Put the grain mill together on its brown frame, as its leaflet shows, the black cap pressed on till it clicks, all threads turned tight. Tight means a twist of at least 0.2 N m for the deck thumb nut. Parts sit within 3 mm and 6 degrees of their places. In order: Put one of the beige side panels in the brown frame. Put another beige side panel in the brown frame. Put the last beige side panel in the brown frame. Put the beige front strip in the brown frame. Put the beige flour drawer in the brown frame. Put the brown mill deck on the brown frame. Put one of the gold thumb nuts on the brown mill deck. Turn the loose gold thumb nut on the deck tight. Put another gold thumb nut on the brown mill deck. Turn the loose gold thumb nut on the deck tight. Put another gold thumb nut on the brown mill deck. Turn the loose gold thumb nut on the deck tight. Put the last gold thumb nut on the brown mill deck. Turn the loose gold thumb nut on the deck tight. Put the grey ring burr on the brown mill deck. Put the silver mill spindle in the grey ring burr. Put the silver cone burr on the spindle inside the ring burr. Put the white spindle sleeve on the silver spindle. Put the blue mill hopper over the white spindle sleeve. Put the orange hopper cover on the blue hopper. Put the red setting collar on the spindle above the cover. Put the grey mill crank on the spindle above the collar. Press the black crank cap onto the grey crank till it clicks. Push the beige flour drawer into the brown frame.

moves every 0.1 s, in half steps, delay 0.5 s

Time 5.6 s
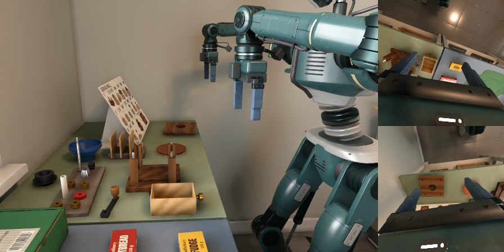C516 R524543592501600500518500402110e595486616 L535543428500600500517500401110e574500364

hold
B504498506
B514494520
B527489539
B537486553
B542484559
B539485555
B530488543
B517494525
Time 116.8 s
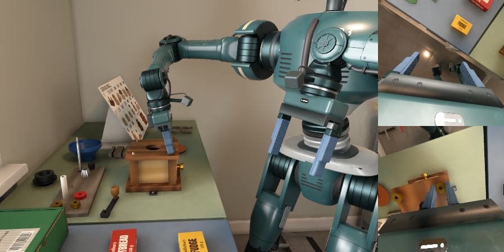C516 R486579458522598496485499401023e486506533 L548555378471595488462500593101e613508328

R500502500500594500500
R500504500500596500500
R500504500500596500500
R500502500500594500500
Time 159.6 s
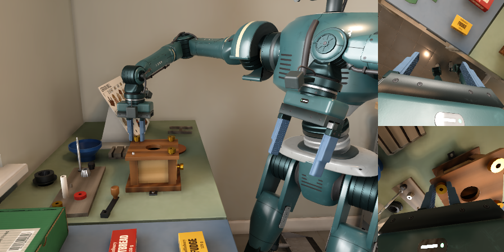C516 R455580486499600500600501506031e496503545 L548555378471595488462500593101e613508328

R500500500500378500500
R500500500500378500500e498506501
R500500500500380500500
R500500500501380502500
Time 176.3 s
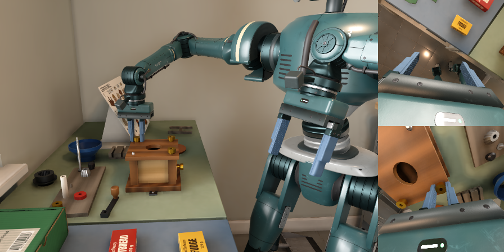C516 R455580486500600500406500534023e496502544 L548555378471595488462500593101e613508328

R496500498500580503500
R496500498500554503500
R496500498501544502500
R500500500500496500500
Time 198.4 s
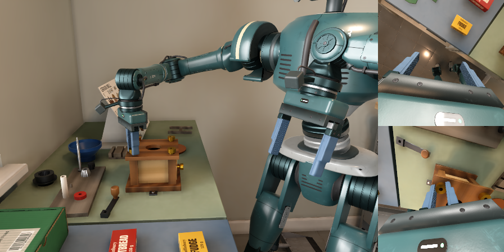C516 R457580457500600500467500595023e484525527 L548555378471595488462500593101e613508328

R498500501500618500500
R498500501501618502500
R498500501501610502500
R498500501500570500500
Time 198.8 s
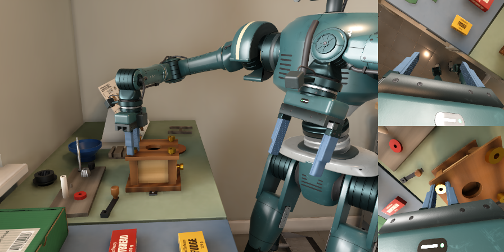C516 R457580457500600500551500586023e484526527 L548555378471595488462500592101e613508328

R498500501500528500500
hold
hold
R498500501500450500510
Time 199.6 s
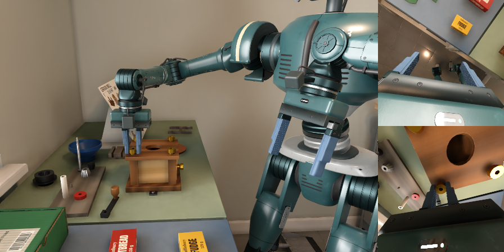C516 R457580457500600500600500496023e485527526 L548555378471595488462500592101e613508328

R500500500500378500500
R500500500500380500500
R500500500500378500500
R500500500500378500500
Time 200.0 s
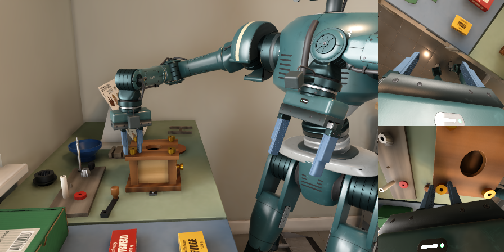C516 R457580457500600500573500568031e484526527 L548555378471595488462500593101e613508328

R500500500500378500500
R500500500500380500500
R500500500500380500500
R500500500500380500500
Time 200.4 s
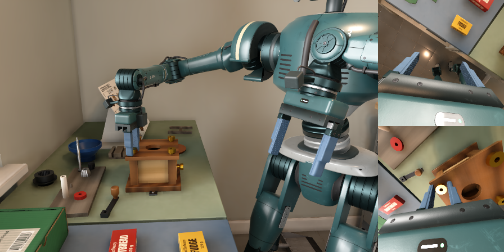C516 R457580457500600500505500600031e484525527 L548555378471595488462500592101e613508328

R500500500501378502500
R500500500501378502500
R500500500502378499500
R500500500502380499500
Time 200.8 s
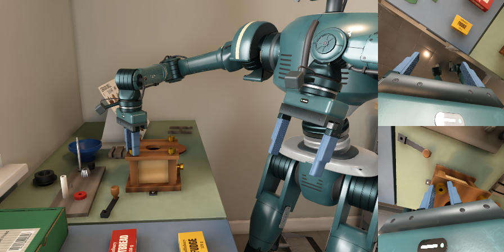C516 R457580457500600499426500567031e484524527 L548555378471595488462500593101e613508328

R500500500502380499500
R500500500500378500500
R500500500500378500500
R500500500502380499500e497490500
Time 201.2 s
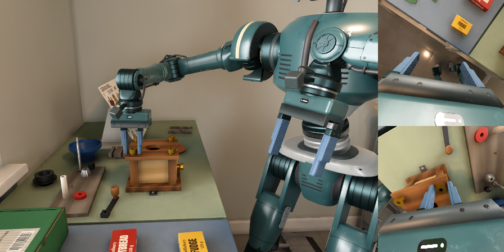C516 R457580457499600500401499484031e484524527 L548555378471595488462500592101e613508328

R500500500502380499500
R500500500500378500500
R500500500500378500500
R500500500502380499500
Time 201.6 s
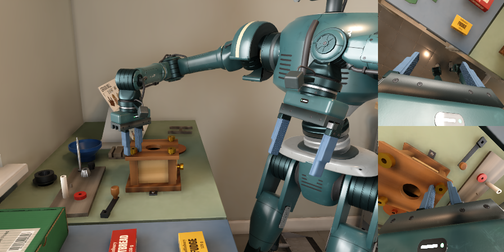C516 R457580457499600500450499414031e484523527 L548555378471595488462500593101e613508328

R500500500502388499500
R500500500500428500500
R500500500500472500500
hold
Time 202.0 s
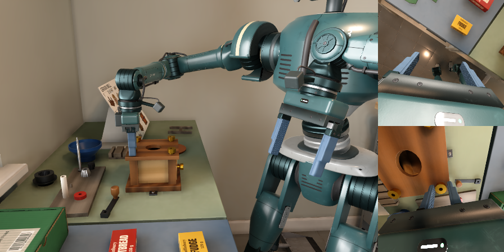C516 R457580457499600500535500406031e484522527 L548555378471595488462500593101e613508328

hold
R500500500500516500484
R500500500500534500500
R500500500500568500500
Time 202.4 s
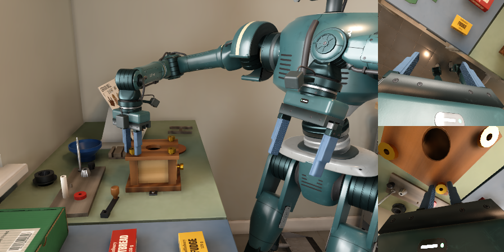C516 R457580457499600500585500447031e484521527 L548555378471595488462500593101e613508328

R500500500498600501500
R500500500498616501500
R500500500500618500500
R500500500500618500500
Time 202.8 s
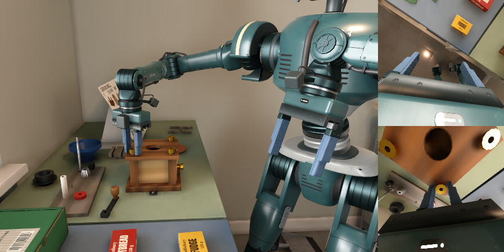C516 R457580457500600500578500438025e483522527 L548555378471595488462500592101e613508328

R500500500500618500500
R500500500500618500500
R500500500498618501500
R500500500498618501500
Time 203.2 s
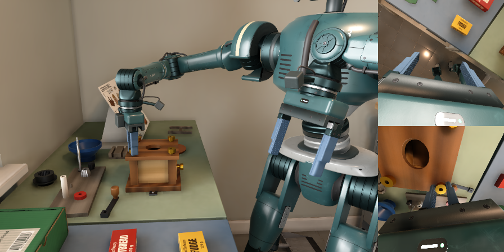C516 R457580457500600500511500401024e484522527 L548555378471595488462500592101e613508328

R499500498498618501500
R499500498498618501500
R499500498498620501500
R499500498498620501500e500494503
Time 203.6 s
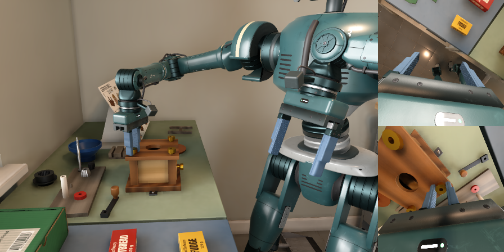C516 R457580457500600500440500420024e484523527 L548555378471595488462500592101e613508328

R499500498500618503500
R499500498500618503500
R499500498498618501500
R499500498498618501500
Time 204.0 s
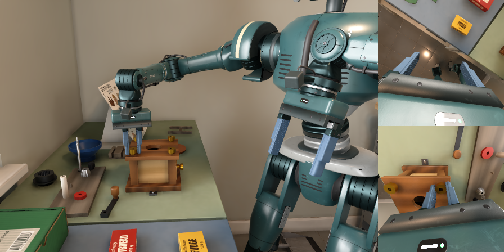C516 R457580457500600500400500493024e484524527 L548555378471595488462500593101e613508328

R499500498500618500500
R499500498500618500500
R499500498500618500500
R499500498501618502500
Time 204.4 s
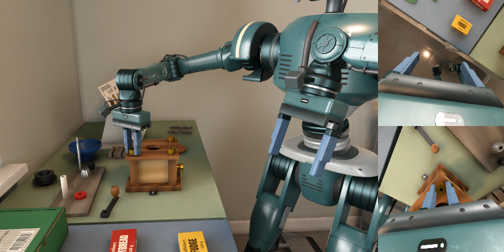C516 R457580457500600500431500572024e484524527 L548555378471595488462500592101e613508328

R499500498501620502500
R499500498500620500500
R500500500498618501500
R500500500498618501500
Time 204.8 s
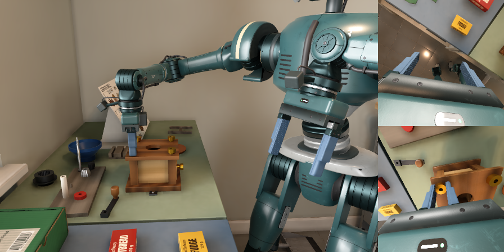C516 R457580457500600500520500598024e484525527 L548555378471595488462500592101e613508328

R500500500500610500500
R499500498500570500500
R499500498500526500500
hold
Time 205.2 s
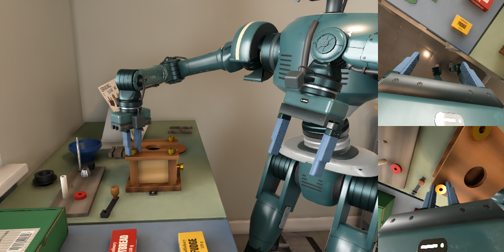C516 R457580457500600500582500557024e484526527 L548555378471595488462500592101e613508328

R500500500500500500500
hold
R500500500500492500510
R500500500500450500507
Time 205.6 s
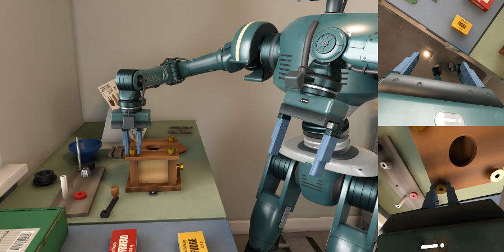C516 R457580457500600500600500497024e485527527 L548555378471595488462500593101e613508328

R498500501500406500500
R498500501500384500500
R500500500500380500500
R502500499500380500500
R500500500500378500500
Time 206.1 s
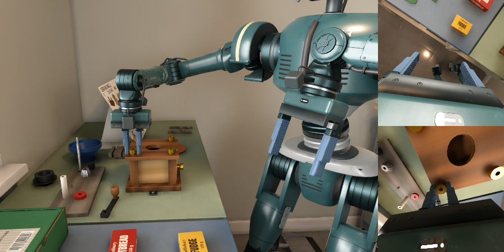C516 R457580457500600500600500503030e485527527 L548555378471595488462500592101e613508328

R500500500502378499500
R500500500503380500500
R500502500500380500500
R500500500500378500500
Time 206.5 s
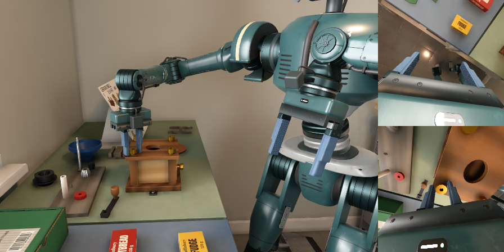C516 R457580457500600499556501583031e484526527 L548555378471595488462500592101e613508328

R500500500500378500500
R500500500500380500500
R500500500500380500500
R500500500500378500500
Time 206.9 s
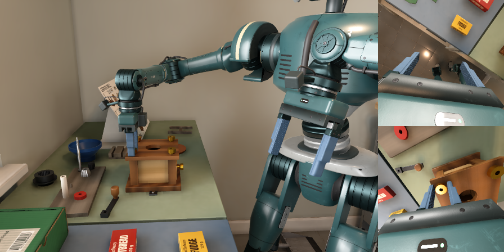C516 R457580457499600500482500598031e484525527 L548555378471595488462500592101e613508328

R500500500502378499500
R500500500502380499500
R500500500500380500500
R498500501500378500500
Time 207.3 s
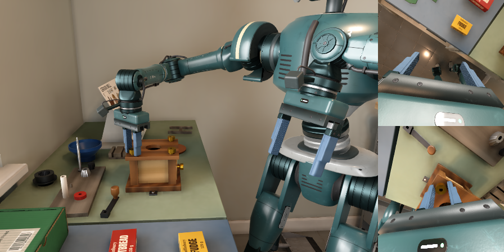C516 R457580457499600500413500549031e484524527 L548555378471595488462500592101e613508328

R500500500500378500500
R500500500502380499500
R500500500502380499500e497490500
R500500500502378499500
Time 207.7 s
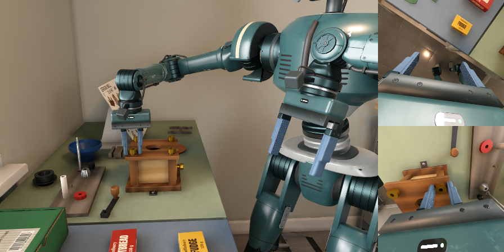C516 R457580457500600500407500463031e484524527 L548555378471595488462500592101e613508328

R500498500500378500500
R500500500500380500500
R500500500500380500500
R500500500502386499500
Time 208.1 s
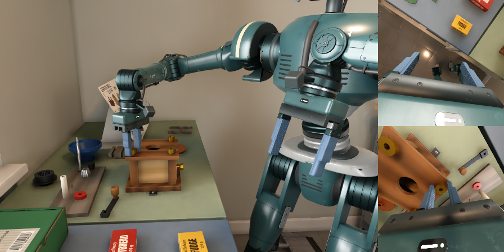C516 R457580457500600500470500405031e484522527 L548555378471595488462500592101e613508328

R500500500502428499500
R500500500500474500500
R500500500500496500500
hold
